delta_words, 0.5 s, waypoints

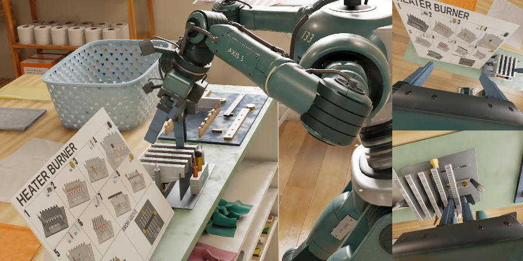R -75 685 1515, 1 100 0, 26 0 97, 17. L -92 479 1140, -46 88 11, 25 1 97, 110. Base. Camera 792, -2 40 92, 100 5 0

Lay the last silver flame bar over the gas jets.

R right 15 up 42 away 94 cw 1 L right 0
